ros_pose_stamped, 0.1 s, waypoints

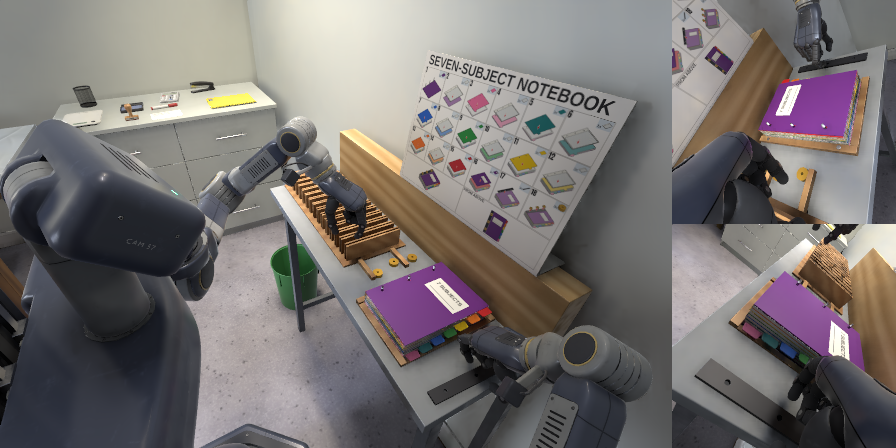R 508 -157 14, 0 0 -100, 7 100 0, 27, tips 16 18 107, 16 76 108, 6 44 75, -10 40 66, -21 39 59. L 435 203 124, 0 0 -100, -68 73 0, 22, tips 15 -21 125, 15 -72 125, 6 -44 74, -10 -40 66, -22 -39 60. Base. Camera 133 -320 594, 37 71 -60, 88 -47 -1
right_pose: {position: {x: 0.5077, y: -0.1574, z: 0.0143}, orientation: {x: -0.035, y: -0.999, z: -0.002, w: 0.001}}
right_gripper: {position: 0.0270}
right_thumb: {thumb_x: 0.0159, thumb_y: 0.0180, thumb_z: 0.1065}
right_index: {index_x: 0.0160, index_y: 0.0762, index_z: 0.1081}
right_middle: {middle_x: 0.0062, middle_y: 0.0438, middle_z: 0.0748}
right_ring: {ring_x: -0.0097, ring_y: 0.0401, ring_z: 0.0656}
right_little: {little_x: -0.0214, little_y: 0.0389, little_z: 0.0592}
left_pose: {position: {x: 0.4347, y: 0.2028, z: 0.1244}, orientation: {x: 0.367, y: -0.930, z: 0.000, w: 0.002}}
left_gripper: {position: 0.0223}
left_thumb: {thumb_x: 0.0146, thumb_y: -0.0207, thumb_z: 0.1249}
left_index: {index_x: 0.0150, index_y: -0.0723, index_z: 0.1252}
left_middle: {middle_x: 0.0063, middle_y: -0.0435, middle_z: 0.0741}
left_ring: {ring_x: -0.0100, ring_y: -0.0401, ring_z: 0.0659}
left_little: {little_x: -0.0217, little_y: -0.0392, little_z: 0.0598}
base: {forward: 0.0000, left: 0.0000, turn_left: 0.000}

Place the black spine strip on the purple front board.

right_pose: {position: {x: 0.5090, y: -0.1537, z: 0.0149}, orientation: {x: -0.039, y: -0.999, z: -0.003, w: 0.002}}
right_gripper: {position: 0.0234}
right_thumb: {thumb_x: 0.0160, thumb_y: 0.0236, thumb_z: 0.1051}
right_index: {index_x: 0.0155, index_y: 0.0768, index_z: 0.1120}
right_middle: {middle_x: 0.0062, middle_y: 0.0431, middle_z: 0.0734}
right_ring: {ring_x: -0.0098, ring_y: 0.0402, ring_z: 0.0663}
right_little: {little_x: -0.0210, little_y: 0.0389, little_z: 0.0592}
left_pose: {position: {x: 0.4350, y: 0.2039, z: 0.1238}, orientation: {x: 0.367, y: -0.930, z: 0.000, w: 0.002}}
left_gripper: {position: 0.0220}
left_thumb: {thumb_x: 0.0149, thumb_y: -0.0206, thumb_z: 0.1246}
left_index: {index_x: 0.0146, index_y: -0.0722, index_z: 0.1253}
left_middle: {middle_x: 0.0063, middle_y: -0.0435, middle_z: 0.0742}
left_ring: {ring_x: -0.0103, ring_y: -0.0402, ring_z: 0.0657}
left_little: {little_x: -0.0213, little_y: -0.0388, little_z: 0.0597}
base: {forward: -0.0003, left: 0.0000, turn_left: 0.000}
